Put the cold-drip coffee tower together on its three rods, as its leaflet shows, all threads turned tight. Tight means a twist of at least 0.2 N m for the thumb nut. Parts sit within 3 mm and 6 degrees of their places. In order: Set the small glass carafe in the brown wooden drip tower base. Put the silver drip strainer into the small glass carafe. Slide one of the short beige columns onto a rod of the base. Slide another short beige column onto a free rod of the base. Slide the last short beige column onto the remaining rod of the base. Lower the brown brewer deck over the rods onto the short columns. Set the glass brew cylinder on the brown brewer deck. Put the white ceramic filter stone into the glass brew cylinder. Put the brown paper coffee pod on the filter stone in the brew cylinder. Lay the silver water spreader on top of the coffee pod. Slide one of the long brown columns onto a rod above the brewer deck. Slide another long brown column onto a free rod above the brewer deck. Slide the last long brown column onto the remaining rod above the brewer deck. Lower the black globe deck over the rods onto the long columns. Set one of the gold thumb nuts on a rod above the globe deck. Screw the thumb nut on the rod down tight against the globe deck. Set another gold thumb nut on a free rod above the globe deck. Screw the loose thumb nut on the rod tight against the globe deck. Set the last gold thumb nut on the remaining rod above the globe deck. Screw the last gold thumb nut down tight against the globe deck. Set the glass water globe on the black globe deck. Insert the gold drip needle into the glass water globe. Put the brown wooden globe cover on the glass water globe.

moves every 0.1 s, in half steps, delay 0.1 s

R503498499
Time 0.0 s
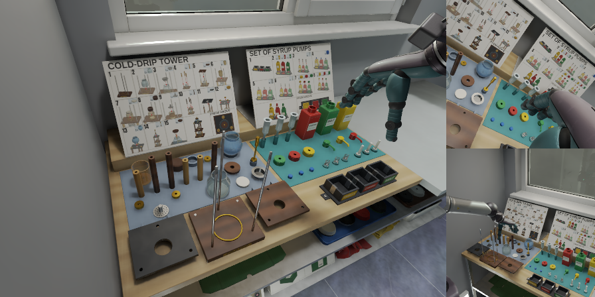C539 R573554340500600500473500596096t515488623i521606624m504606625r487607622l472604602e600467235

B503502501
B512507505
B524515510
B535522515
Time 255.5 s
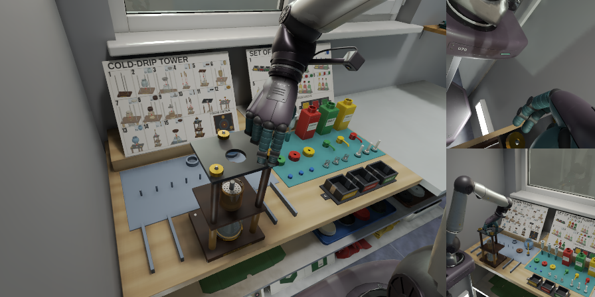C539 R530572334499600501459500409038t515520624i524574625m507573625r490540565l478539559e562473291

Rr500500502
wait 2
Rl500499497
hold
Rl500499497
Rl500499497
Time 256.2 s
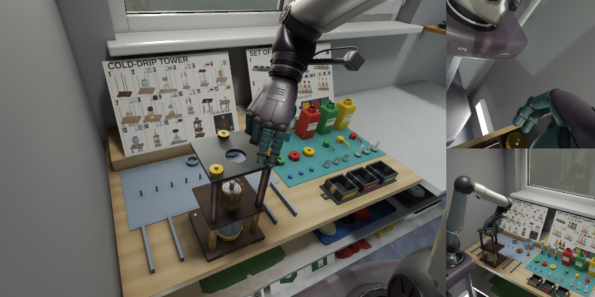C539 R530572334499600501459500409038t515520624i524574625m507573625r490540566l479538557e562473291

hold
hold
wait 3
R495500487
R493498477498500499500
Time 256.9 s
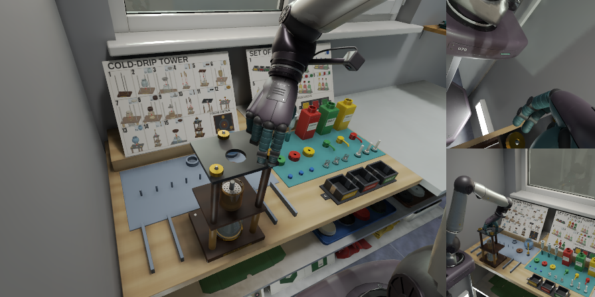C539 R530572334499600501459500409038t515520624i524574625m507573625r490540566l479538554e562473291

R501498471
R512498470
R512500466
R503500461
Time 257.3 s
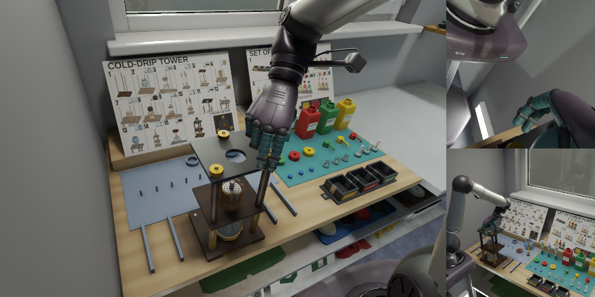C539 R530572330500600500459500409043t515516625i524574625m507573625r490540566l479538554e562472288

R488500461
R474500467
R463500484
R458500504
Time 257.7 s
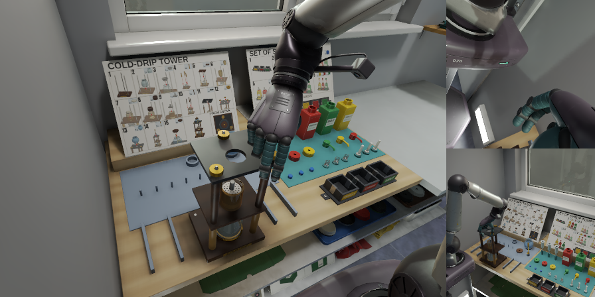C539 R529572324500600500458500409042t519516625i524574625m507573625r490540566l479538554e561470284

R468500525
R482500538
R503500539
R518502536
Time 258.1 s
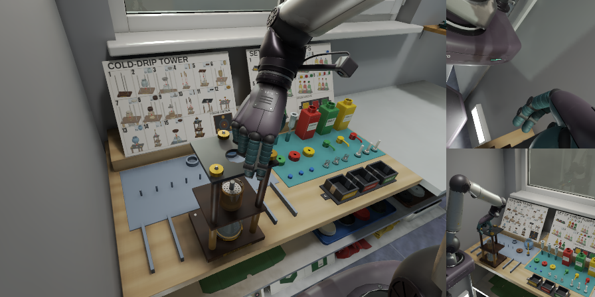C539 R523572326500600500458500409033t517526624i524574625m507573625r490540566l479538554e560471288

R531502524
R538502509
R541500493
R537500478
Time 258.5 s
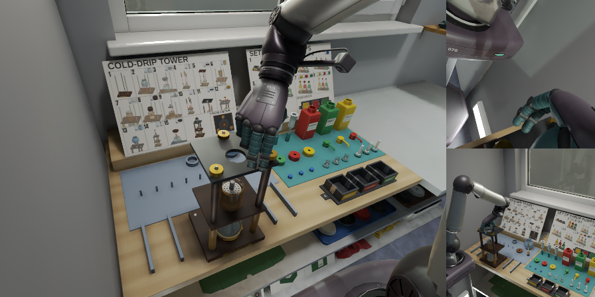C539 R526573331500600500459500409036t509522624i524574625m507573625r490540566l479538554e561472290

R525500467
R508500460
R488500461
R474500467
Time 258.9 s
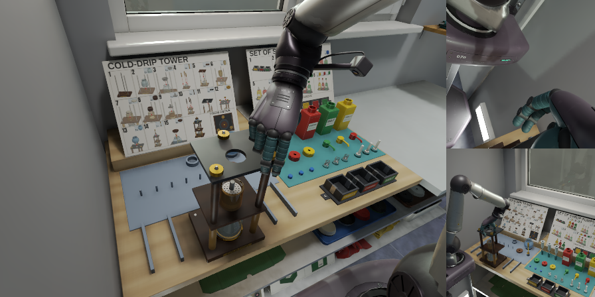C539 R531573328500600500459500409045t514513625i524574625m507573625r490540566l479538554e562471286

R461500484
R458498504
R468500525
R483500539
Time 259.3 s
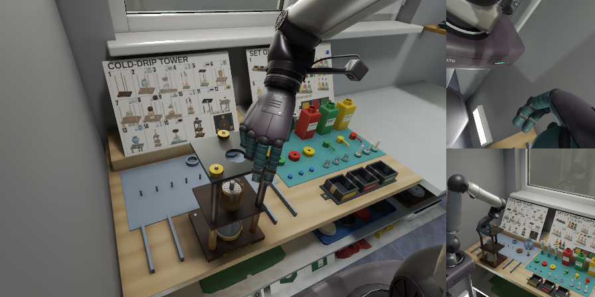C539 R527573323500600500458500409038t520521625i524574625m507573625r490540566l479538554e560470285

R503502539
R518502536
R531502524
R538500509
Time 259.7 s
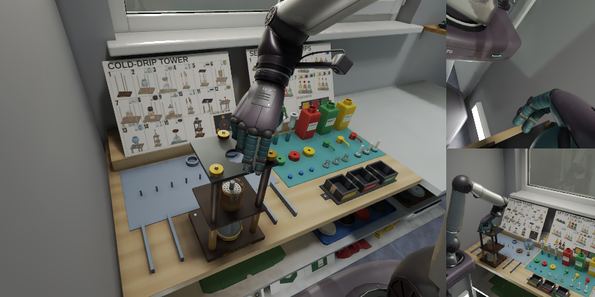C539 R524573330500600500459500409032t514526623i524574625m507573625r490540566l479538554e561472290

R541500493
R537500478
R525500467
R508500461
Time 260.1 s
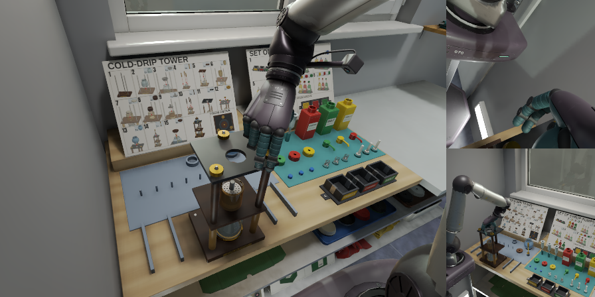C539 R529573331500600500459500409044t509515624i524574625m507573625r490540566l479538554e562472289

R488500461
R474500467
R461500484
R458500504
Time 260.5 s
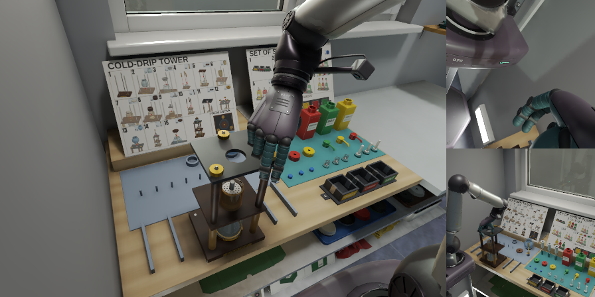C539 R530573325500600500458500409044t518514625i524574625m507573625r490540566l479538554e561470284

R466500524
R484500537
R503500539
R520502536
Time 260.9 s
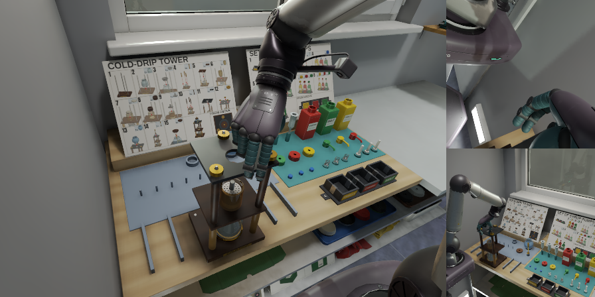C539 R523573326500600500458500409033t517525624i524574625m507573625r490540566l479538554e560471288

R531502524
R538502509
R539500492
R537500478
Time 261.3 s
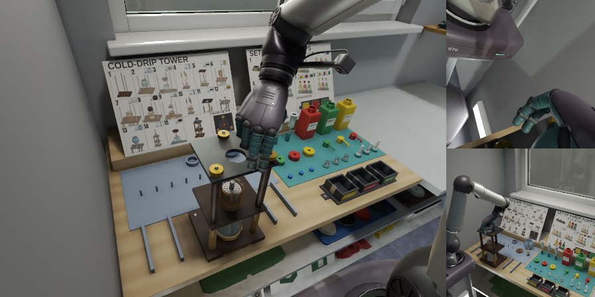C539 R526573331500600500459500409036t509522624i524574625m507573625r490540566l479538554e561472291

R525500467
R508500460
R488500461
R474500467
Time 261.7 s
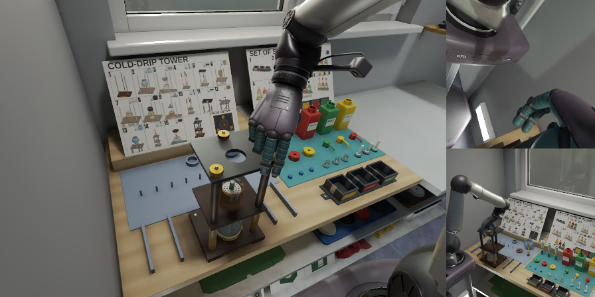C539 R531573329500600500459500409045t514513625i524574625m507573625r490540566l479538554e562471286

R463500484
R458498504
R466500524
R482500538
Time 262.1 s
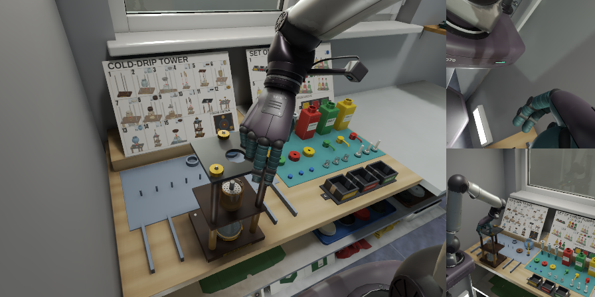C539 R526573324500600500458500409036t520522624i524574625m507573625r490540566l479538554e561471285

R503502539
R520502536
R532502525
R539500512
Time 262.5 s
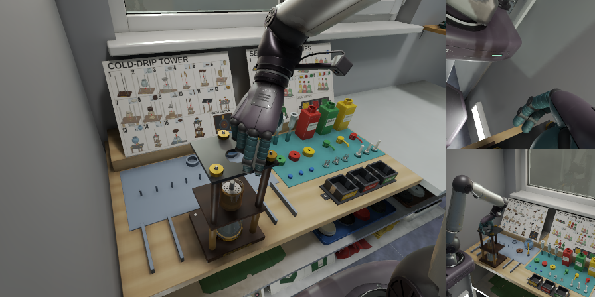C539 R523573329500600500459500409032t514526624i524574625m507573625r490540566l479538554e561472290

R535500506
R529498505
R518500509
R509502513
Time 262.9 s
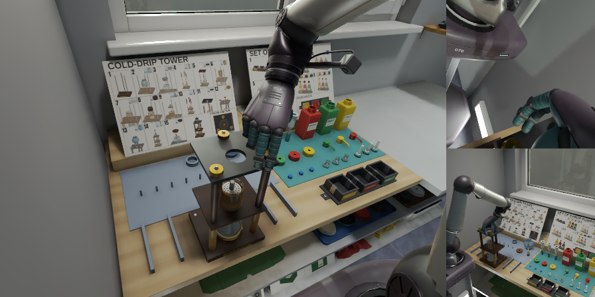C539 R528573332500600500459500409040t511519624i524574625m507573625r490540566l479538554e562473291

R503502512
hold
hold
hold
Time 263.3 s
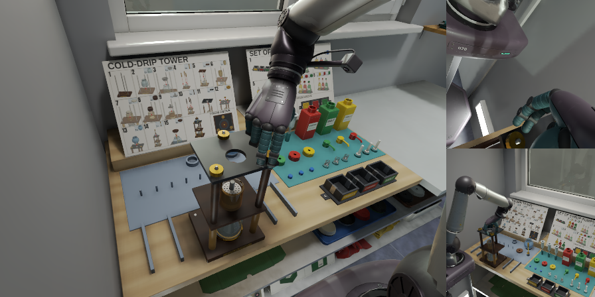C539 R530574334500600500459500409038t515520624i524574625m507573625r490540566l479538554e563473293

Rt500506500i500494500m500494500l500501505
Rt500512500i500488500m500488500
Rt500512500i500488500m500488500
Rt500505499i499497499m500497499
Rt502518494i498493497m499495497r500501498l501501499
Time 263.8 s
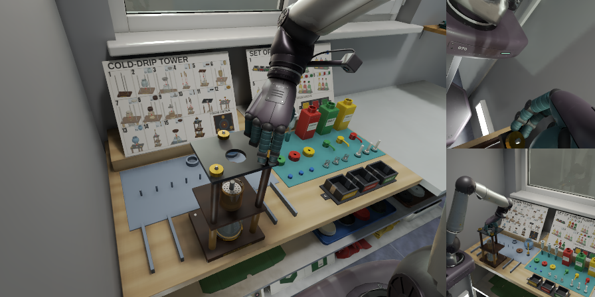C539 R530573334500600500459500409021t515528625i524565626m507563626r490540566l478538559e562473293

Rt503531486i497487494m499488493r500500497l501501497
R502500496500506500500t504535483i498484494m499485492r500500497
R500498496500542500500t504533484r500500497l500500498
R500498496500584500500t504534484i498483494m499483493r500500497l500500498
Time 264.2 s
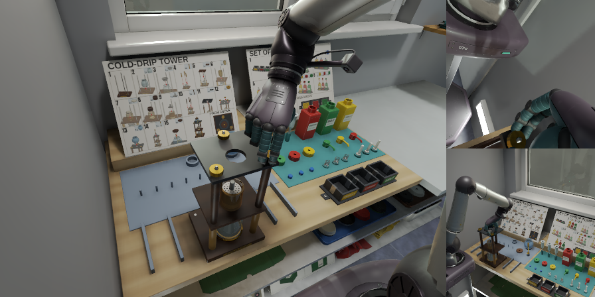C539 R530574335500600500458500409016t516531623i523563624m506563624r490540564l479540557e563473293

R500498496500614500500r500500497l500500498
R498498495500624500500t505534484m500485493r500500497l501501498
R497498496500626500500t505533485m501487494r500500497l500501498
R497498496500626500500t506532486i496486495m501488494l500501498
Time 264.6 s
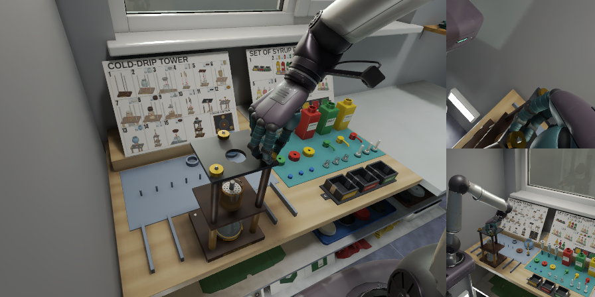C539 R530574334500600500415500447014t513531623i525561624m504561624r491540560l479540554e563470283

R499498497502626501500t506530487m501489495r500501498l500501498
R499498497502626501500t506529488i497488495
R499498497502628501500t506528489i498488496m500490496r499501499l500501499
R499498497502620501500t506527490r499501499
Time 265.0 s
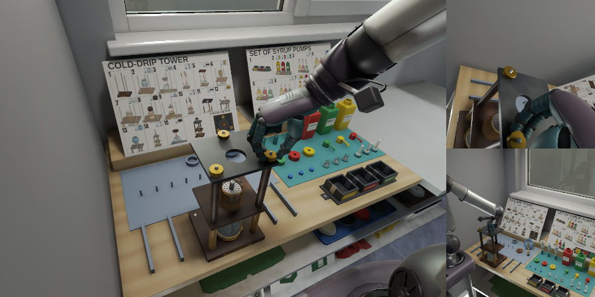C539 R530574334500600500402500520015t513531623i524562625m506561624r491541557l479541552e558467264

R498498499502584501500t507526490i497489496
R500498500502544501500t508522492i497491497m500491496r500501499
Rr500501499
R500498500500504500500t510523492r500502499
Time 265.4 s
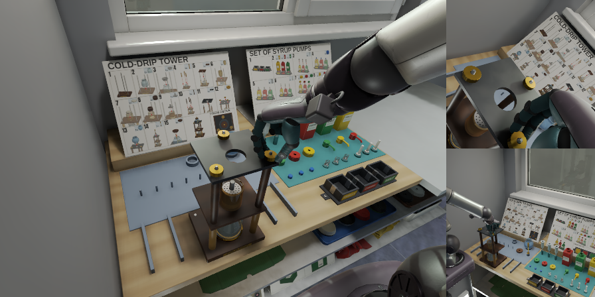C539 R530574334500600500427500569015t510532623i524561624m505562625r490542557l478542551e553467249

Rt510524491i497489496m500489495
Rt510525490m500488495
R501498503500498500500t508520493i498491497m500491496
R501498503500490500500t503507498i500497499m500497499
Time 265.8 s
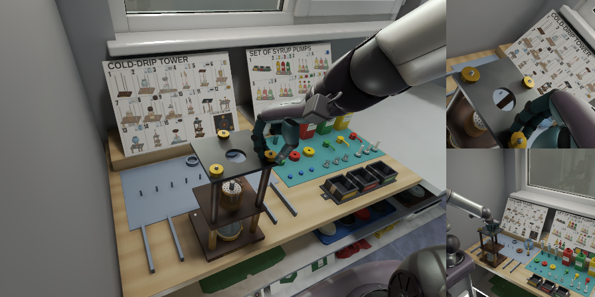C539 R530574334500600500428500570015t511532623i524561625m505563625r490543556l478542551e553468248

R501498503500478500500t500499500i500501500m500501500
R500498500500470500500t500497500i500503500m500503500
R500500500500462500500t500496500i500505500m500505500
R500500500500438500500t502493500i500509500m501509500r500499502l501498502
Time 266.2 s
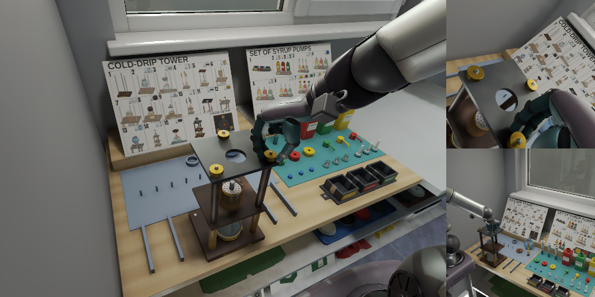C539 R530573334500600500421500561020t511528624i524563625m505564625r490543556l478542551e554467251

R502500501500410500500t503493500i500507500m501506500r500497504l500499503
R502500501500388500500t503496501i500504501r500499505l500498506
R504500500498380499500t502499501r500499503
R503500499497380501500t501501500r500500502l500500503
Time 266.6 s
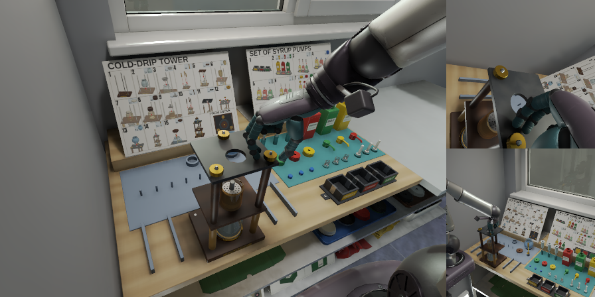C539 R530573334500600501402500517035t514521624i524571625m506572625r490541560l478540555e558467264

R503500499497386501500m500500501r500500502l500500502
R501500498499420502500r500500502
R503500499r500500502
Ri499500500r500500502l501500501
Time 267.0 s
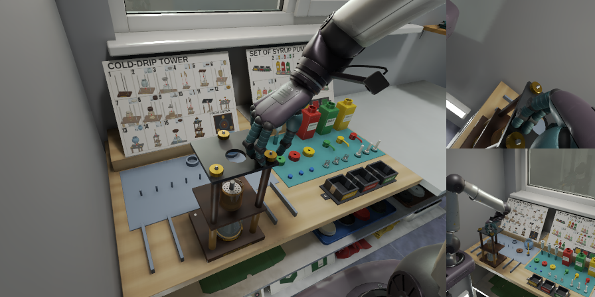C539 R530574334500600500413500452034t515522624i524571626m506572625r490541563l478540558e561469281

Rr500500502
hold
Rr500499501
Rm501500500r500499501
hold
R501502498i501500499
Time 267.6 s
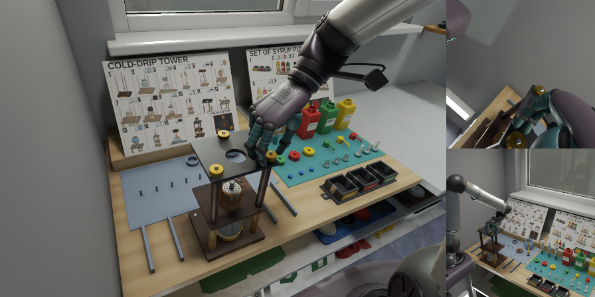C539 R530573334500600500415500448034t515522624i523571626m507572626r490540566l479539559e561470282

Rm500500499
hold
Ri500500501
hold
Rm500500501
Rt500511501i500490500m500489501
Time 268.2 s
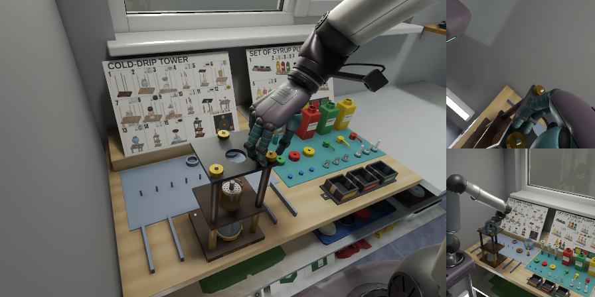C539 R530574334500600500415500448034t515522624i524571626m507572625r490540566l479539559e561470282

Ri500489500
Rt500507500i500493499m500494499
Rt501505498i499497499m500499499
Rt501513495i499496498m499495497r500500498l500500499
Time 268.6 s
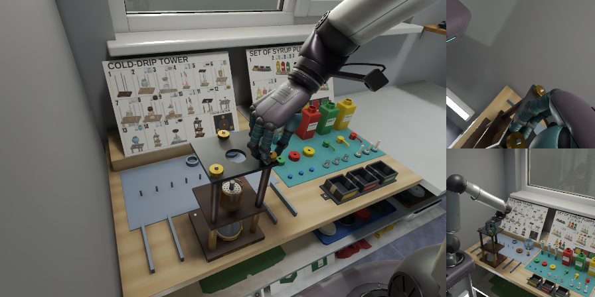C539 R530574334500600500415500448020t515528625i524563625m507563625r490540566l479539559e561470282

Rt502521493i498491497m499490496r500500497l500500497
Rt504531488i498486495m499486494r500500497
Rt505537483i497483493m499483492r500500497l501501498
R499500497501516498500t505538483i497483494r500500497l501501498
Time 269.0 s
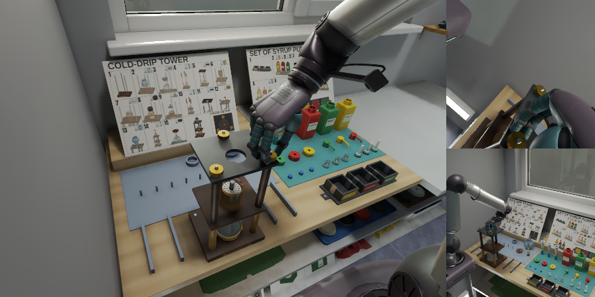C539 R530574334500600500415500448017t515530624i524561625m506562624r490540563l479540557e561470282

R499500497500546500500t504537483r500500497l501501498
R498500499500556500500t503536484r500500497l500500498
R499500502502542501500t502533485i498486495m500485493r500501497l500500498
Rt503531487i498489496m500486494l500500498
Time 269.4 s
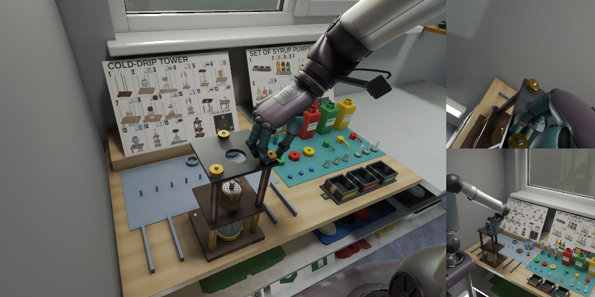C539 R530574334500600499406500465015t514530624i523559624m505562624r490540560l479541554e561469278

Rt504528489i499491496m501487494r500501498l500501498
Rt504525491i499492497m501488495
Rt503524491i499493497r499501499l500501499
R499500502500524500500t502522493i498493498m499489496
R499500502500566500500i498494498r499501499
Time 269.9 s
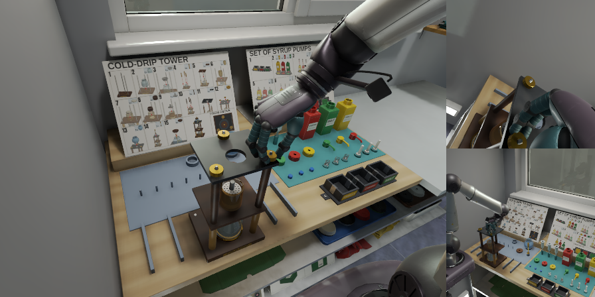C539 R530574334500600500404500473016t514530624i524560624m507562625r490541557l478542552e560468276

R499500502500606500500r500502499l500500499
R499500502501626498500t504522492
R501500503500610500500
R503500504502568501500t508523492m499487495
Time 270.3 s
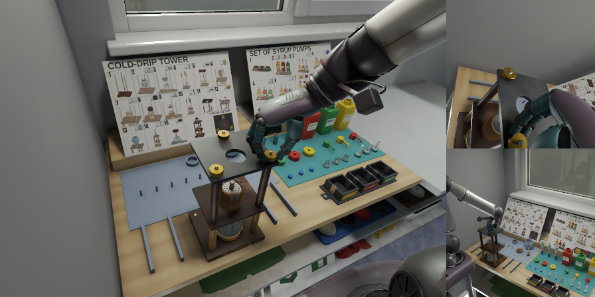C539 R530574334500600499403500523016t511530624i523559624m507563625r490543556l478542551e557467263

Rt510525491i499494498m498486494
Rt511526491m498485493
hold
Rt511525491i498493497
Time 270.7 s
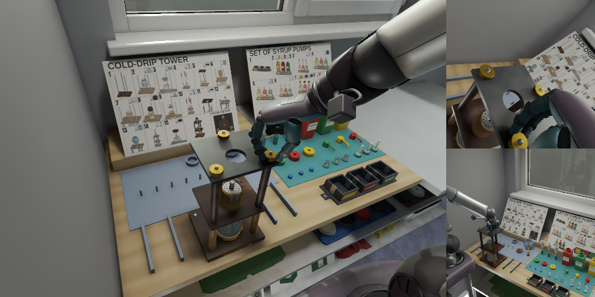C539 R530574334500600500413500550015t509531624i524559624m506563625r490543556l478542551e555467255

R501500503500492500500t506513497i499496499m500493498
R501500503500478500500t500499500i500499500m500500501
R501500503500472500500t500498500i500502500m500502500
Rt500496500i500504500m500504500
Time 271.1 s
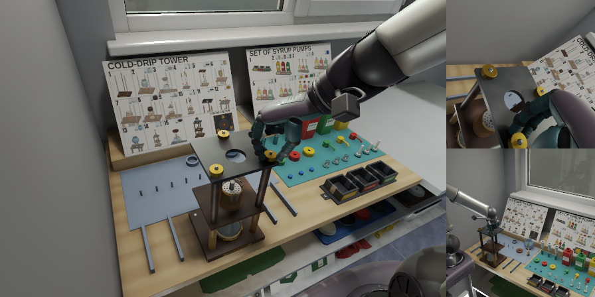C539 R530574334500600500410500544017t510529624i525559625m505563625r490543556l478542551e556467256

Rt501493500i500511500m500510500r500499502l500499501
Rt503492500i500512500m501511500r500496504l501497503
R503500499t504496500i499508500m501509500r500499505l500499504
Rm502506500r500499503l501499503
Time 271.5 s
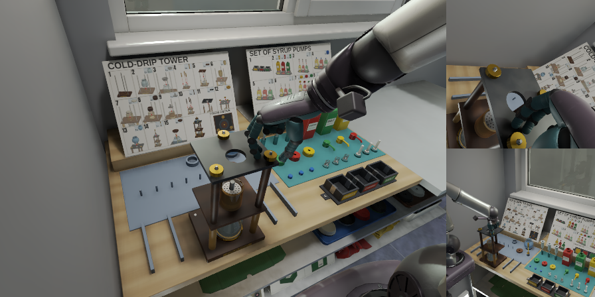C539 R530574334500600500408500538036t512521624i525571625m506573625r490541559l478540553e556467259

R503490499t502490501i499511501m501515500r500501504l501500505
R501470498t501483501i500517501m501523499
R499452515t501485500m500514499r500501503l500500504
R496444540m499502500r500500502
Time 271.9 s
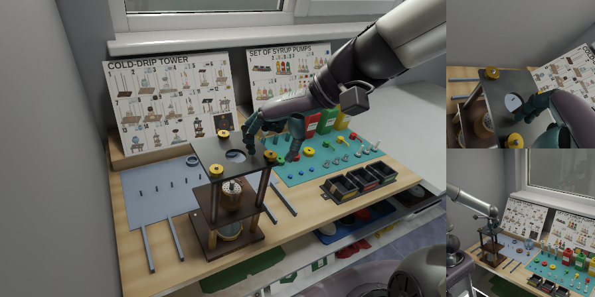C539 R530572334500600500408500538058t514512625i524582626m507589625r490541563l479539557e556467257

R491460573500498500500m499495501
R488490599r500499501
R485518613
R485536617501498503500r500499501e532520631
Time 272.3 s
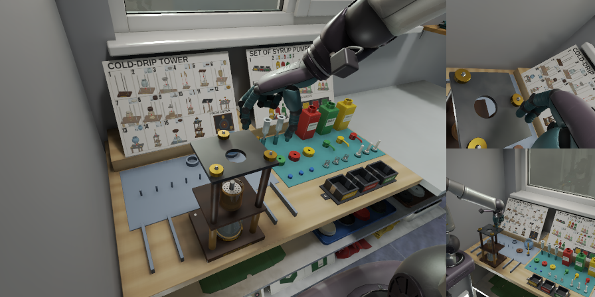C539 R528565347500600500407500538070t515504624i524589626m506590625r490541565l478539560e557467263

R484544616
R484548615
R485552613
R486554611502500501500
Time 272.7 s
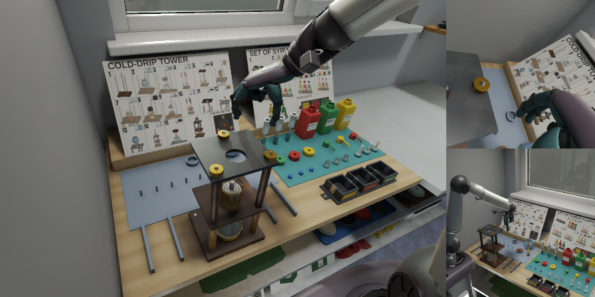C539 R525573368499600500407499537070t515504624i524589626m506590625r490540566l478539560e562471287

R487556609
R486558607502498501500
R487562605
R485566604
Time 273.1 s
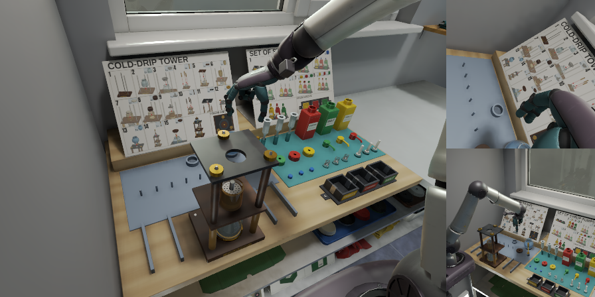C539 R523582386499600500407499536070t515504624i524589626m506590625r490540566l478539560e564481307

R487570600504500502500
R487576596
R489580586
R490584575502498501500
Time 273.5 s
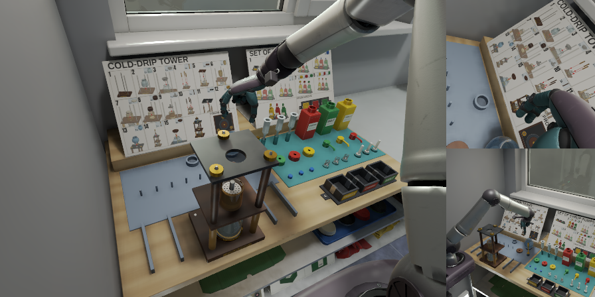C539 R521595404498600500407498536070t515504624i524589626m506590625r490540566l478539560e563496325

R492580558
R494574539
R498560523502500501500
R499544511
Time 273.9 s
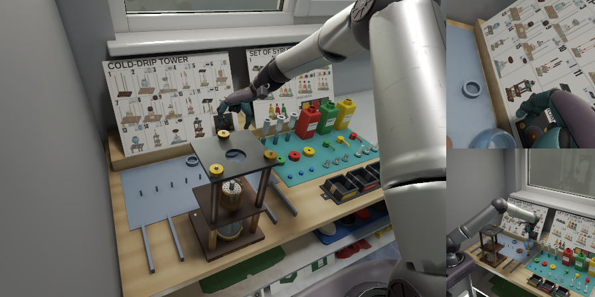C539 R519609416498600500406498535070t515504624i524589626m506590625r490540566l478539560e562512336

R500526504
R500512500502500501500
hold
hold
